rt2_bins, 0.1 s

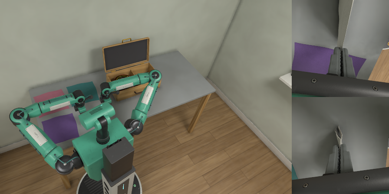R 388 -215 920, 0 1 -100, -99 14 0, 3. L 417 -25 920, 0 -1 -100, -99 13 0, 2. Base. Camera -577 311 2293, 48 -46 -75, -60 -79 11

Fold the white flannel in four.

0 128 128 130 128 128 128 242 128 128 130 128 128 128 255 128 128 128
